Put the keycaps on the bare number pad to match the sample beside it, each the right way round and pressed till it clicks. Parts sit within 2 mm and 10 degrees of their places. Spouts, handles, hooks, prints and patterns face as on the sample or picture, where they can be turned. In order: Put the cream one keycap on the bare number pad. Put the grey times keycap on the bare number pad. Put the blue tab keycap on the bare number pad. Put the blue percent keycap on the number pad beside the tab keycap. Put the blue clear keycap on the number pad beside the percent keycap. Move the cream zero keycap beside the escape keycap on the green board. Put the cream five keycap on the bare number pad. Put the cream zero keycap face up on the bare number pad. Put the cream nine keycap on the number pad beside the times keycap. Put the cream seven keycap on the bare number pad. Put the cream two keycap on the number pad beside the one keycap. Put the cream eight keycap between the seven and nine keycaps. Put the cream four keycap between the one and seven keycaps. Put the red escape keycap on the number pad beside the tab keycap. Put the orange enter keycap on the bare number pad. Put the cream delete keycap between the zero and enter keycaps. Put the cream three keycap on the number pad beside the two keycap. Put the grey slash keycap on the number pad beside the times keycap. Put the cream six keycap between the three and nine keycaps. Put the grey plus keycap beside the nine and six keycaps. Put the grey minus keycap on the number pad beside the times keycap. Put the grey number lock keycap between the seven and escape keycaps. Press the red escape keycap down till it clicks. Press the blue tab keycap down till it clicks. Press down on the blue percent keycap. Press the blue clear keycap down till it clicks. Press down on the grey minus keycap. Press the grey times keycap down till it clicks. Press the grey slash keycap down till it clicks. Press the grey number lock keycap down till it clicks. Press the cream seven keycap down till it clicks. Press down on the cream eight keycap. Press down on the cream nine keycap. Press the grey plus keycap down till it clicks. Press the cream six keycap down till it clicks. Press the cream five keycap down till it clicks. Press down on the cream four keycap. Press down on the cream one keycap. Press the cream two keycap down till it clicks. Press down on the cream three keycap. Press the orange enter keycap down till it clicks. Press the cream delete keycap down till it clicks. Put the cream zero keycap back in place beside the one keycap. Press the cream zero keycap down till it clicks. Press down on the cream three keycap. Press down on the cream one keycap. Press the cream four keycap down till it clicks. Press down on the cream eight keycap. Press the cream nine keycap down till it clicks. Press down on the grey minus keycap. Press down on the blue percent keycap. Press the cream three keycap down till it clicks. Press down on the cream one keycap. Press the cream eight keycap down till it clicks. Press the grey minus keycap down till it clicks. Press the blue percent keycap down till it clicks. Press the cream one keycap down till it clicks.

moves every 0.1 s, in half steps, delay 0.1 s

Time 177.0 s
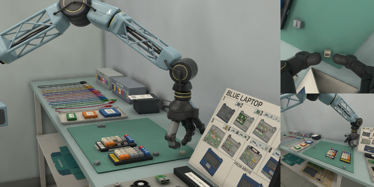C514 R539632585499600500566500575021t500476658i530622659m500521661r470625657e444511624

R502506498500502496500
R500502500
hold
hold
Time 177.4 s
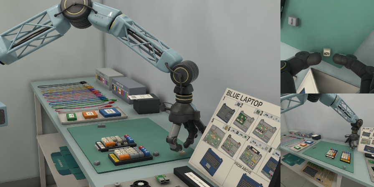C514 R539633584500600500567500575021t500476658i530622659m500521661r470625657e444511624

R500510500t500502500i500503497m500497499
R498518500t500504500m500494499
R500516500t500504500m500495500
R500506500t500504500i500503497m500495500
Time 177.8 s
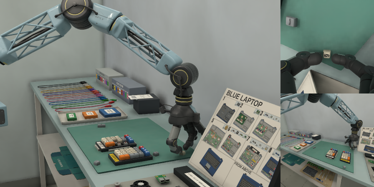C514 R539636584500600500567500575014t500479658i530622660m500517660r470625657e444512624

R500500500t500504500m500495500
Rm500495500
Rt500504500m500495500
Rt500500499m500499499
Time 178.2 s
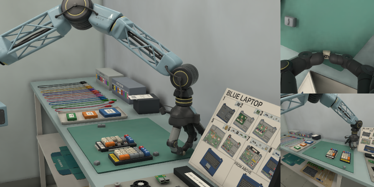C514 R539635584501600500567499575008t500482659i530621660m500513661r470625657e444512624

R498492500t500501499i500501499m500497498r500495504
R494482501t500501498i500499501r500493506
R479466506500504500500t500503499i500498502m500496498r500493506
R459458513500510500500i500498501r500493505
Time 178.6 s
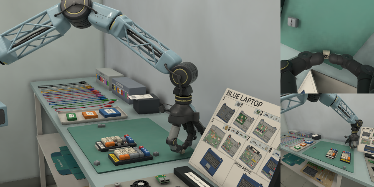C514 R537632585500600500567499574008t500481658i530619662m500513660r470619662e442509624

R430458524500516500500i500498501r500493505
R407464531498520502500i500498501r500494504e443426547
R389476537498524502500i500495504e435426552
R382490540500526502500i500494504e433428546
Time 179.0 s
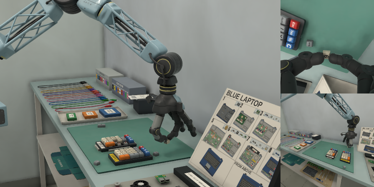C514 R516625592501600500579499562008t500481659i530615665m500513660r470612667e431494633

R378498540500526502500e432434540
R377500538500526502500e434440536
R380504540500526502500
R385506537498524502500
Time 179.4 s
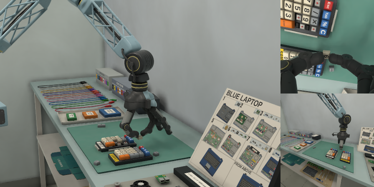C514 R491625600501600500589499546008t500481659i530610668m500513660r470611667e416480640

R405510531498520502500
R426514524500516502500
R457512513500510502500
R481508506
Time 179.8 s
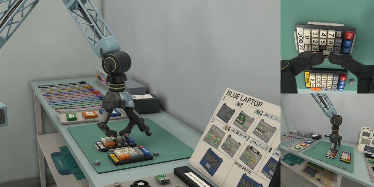C514 R478627604501600500593499537008t500481659i530610668m500513660r470611667e408474643

R494506503
R498504500500500502500
hold
hold
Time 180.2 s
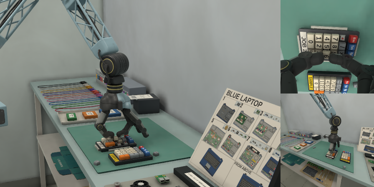C514 R477628604500600500593500537008t500481659i530610668m500513660r470611667e408474643

R500506500
R500512500
R500514500
R500512500
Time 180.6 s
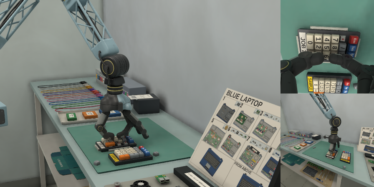C514 R477631604500600500593500537008t500481659i530610668m500513660r470611667e410475643

hold
hold
hold
Rt500502499m500497499
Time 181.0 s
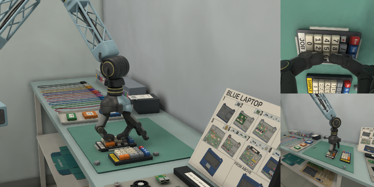C514 R477631604500600500593500537008t500481659i530610668m500513660r470611667e410476643

Rt500501500m500499500
Rt500499500m500501500
hold
Rt500498500m500502500
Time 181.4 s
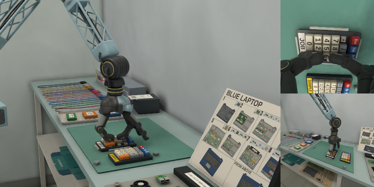C514 R477631604500600500593500537009t500481658i530610668m500513660r470611667e410476643

Rt500498500
Rt500496500m500504500
Rt500493500i500505497m500507500r500504497
Rt500494500i500509494r500509494
Rt500497500i500510492r500510493
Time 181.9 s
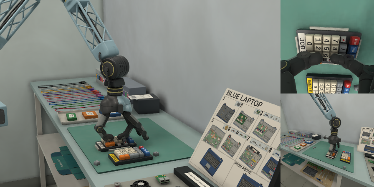C514 R477631604500600500593500537019t500476658i530613666m500519660r470613666e410476643

Ri500508493r500508494
Ri500506495r500504496
Rt500502500r500503497
Rr500502498
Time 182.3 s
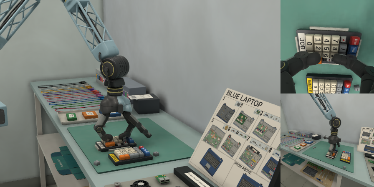C514 R477631604500600500593500537023t500475658i530624658m500521660r470622660e410476643

R500498500r500503497
R500494500
R498488504500504500500r500505496
R492478519500518500500r500503497
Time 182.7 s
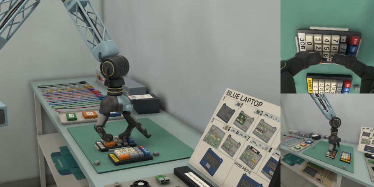C514 R477630605500600500593500536021t500476658i530624657m500521660r470621660e409475643

R486474538500536500500r500504496e469490544
R481476561500554500500
R477482577498566500500
R473488584498574502500
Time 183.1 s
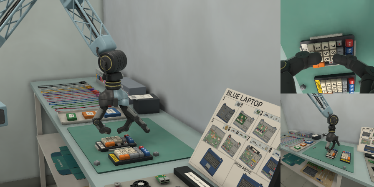C514 R474625614500600500600500507021t500476658i530624657m500521660r470625657e401473654

R472494588500578500500
R474500588500580500500e455514584
R472502588500580500500e453520586
R472504590500578500500e453522584
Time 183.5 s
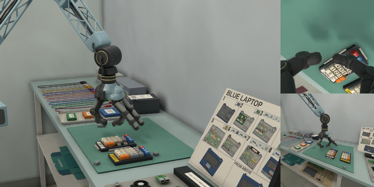C514 R468624634500600500584500446021t500476658i530624657m500521660r470625656e392476671

R472506586500576500500
R473510578500570502500
R476516571500566502500
R479518567500562500500
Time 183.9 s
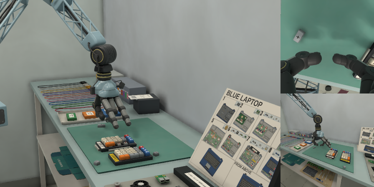C514 R462626649500600500551500414021t500476658i530624657m500521660r470625656e383481686

R479524567500560500500e477508525
R479528565500558500500e487498506
R487526544500542500500e496498500
R493520525500522500500e502500500
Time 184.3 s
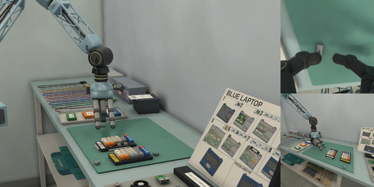C514 R458631663500600500510500401021t500476658i530624657m500521660r470625656e379483691

R497510508
hold
R500500500
hold
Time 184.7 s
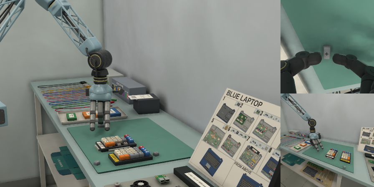C514 R458633665500600500505500400021t500476658i530624657m500521660r470625656e379483690

Rt500501500m500499500
R500508500t500505500m500495500
R500518500
R502516500t500505500m500495500
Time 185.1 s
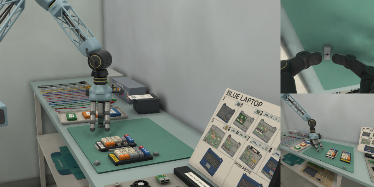C514 R458635665500600500505500400015t500479658i530624657m500518660r470625656e381484691

R500508500t500504500m500495500
Rt500503500m500495500
Rt500504500m500495500
Rt500500499m500498499r500499501
Rt500501498i500497502m500496497r500495504
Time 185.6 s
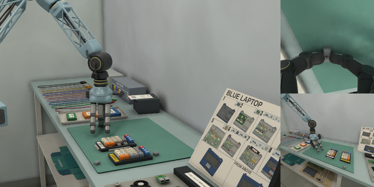C514 R458636665500600500505500400008t500482659i530624657m500514661r470625657e381484691

R500498500i500495504r500493506
R500490498t500503498i500493506m500495498r500493506
R501480494500492500500i500493506m500496499r500494505
R505470489500482500500i500492506r500493505
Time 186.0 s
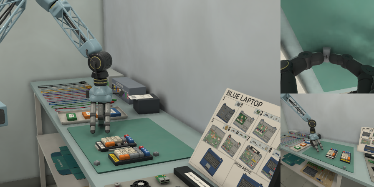C514 R458633664500600500509500400008t500482658i530616664m500513661r470616664e380483690

R510464479500468500500i500496503m500496498r500494504
R513462468500452500500
R515470456502434500500t500503499i500498501r500498502
R518476448502418502500
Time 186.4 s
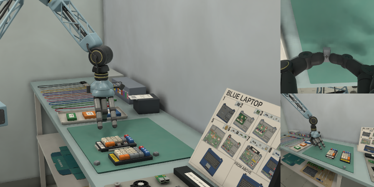C514 R460627659500600500540500408008t500482658i530613666m500513661r470612667e381476680

R520486441500412502500e531474432
R520494443500412500500e531480438
R518498446500414500500i500499501r500500499e533484438
R520498443500414500500e533484436
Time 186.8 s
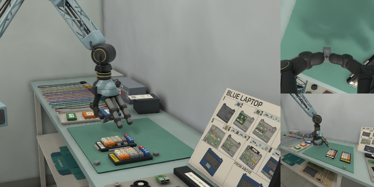C514 R464625647500600500587500450008t500482659i530611667m500513661r470611668e388471666

R520500441500412500500r500499500e533486434
R520500443502410500500e531488434
R520500443502412500500
R520500443500412500500
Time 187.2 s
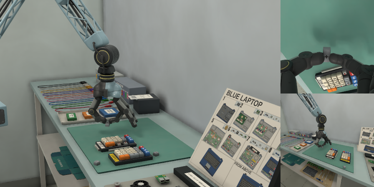C514 R468625635500600500599500512008t500482659i530610668m500513661r470610668e395468652

R520498443500412500500
R520498443500412500500
R520500443502412500500
R520500445502412500500
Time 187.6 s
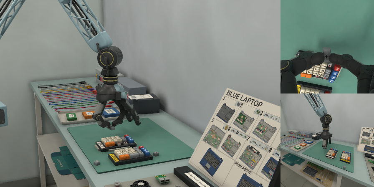C514 R472625623500600500572500570008t500482659i530610668m500513661r470610668e400467638

R520500443500414500500
R520500443500412500500e516502444
R520500443500412500500e516504442
R520502445502416500500e516504442
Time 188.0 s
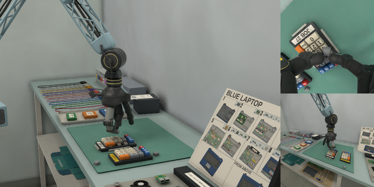C514 R477625610500600500508500600008t500482659i530610668m500513661r470610668e403468625

R516506450502424500500
R514510462500438500500
R511512473500456498500e513508476
R506512485500474498500e511508491
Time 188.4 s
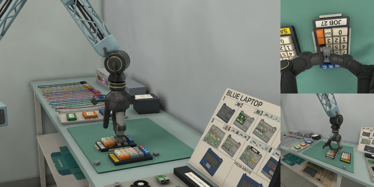C514 R480627602500600500468500595008t500482659i530610668m500513661r470610668e407469616

R501510492500486500500e508506497
R500506496
hold
hold
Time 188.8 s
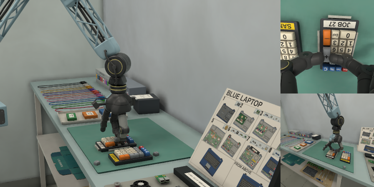C514 R480628601500600500464500593008t500482659i530610668m500513661r470610668e408470616

hold
R500506500
R500512498
R498516498500498500500
R498514500
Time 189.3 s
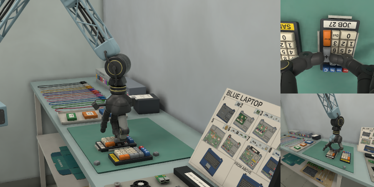C514 R480630601500600500464500593008t500482659i530610668m500513661r470610668e409471615

hold
hold
hold
hold
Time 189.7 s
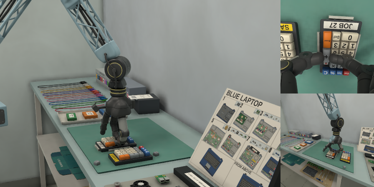C514 R480631601500600500463500593008t500482659i530610668m500513660r470610668e410471615

Rt500502499m500497498
Rt500501500m500499500
Rt500499500m500501500
hold
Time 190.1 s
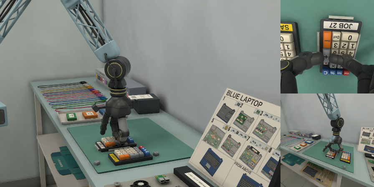C514 R480631601500600500463500593008t500482659i530610668m500513660r470610668e410471615

Rt500498500m500502500
Rt500498500m500502500
Rt500495500m500506501
Rt500495499i500506495m500510500r500507496
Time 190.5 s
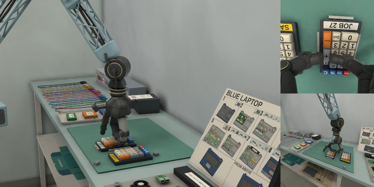C514 R480631601500600500463500593011t500480659i530610668m500515660r470610668e410471615

Rt500497499i500510492r500510493
Ri500511491m500507500r500510492
Ri500508494m500501500r500507494
Ri500505496m500499500r500505495
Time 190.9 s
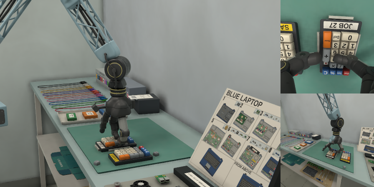C514 R480631601500600500463500593024t500476658i530620660m500524660r470620661e410471615

Ri500503498m500498500r500503497
Rm500498500r500502498
R500498500i500501499
R500492500
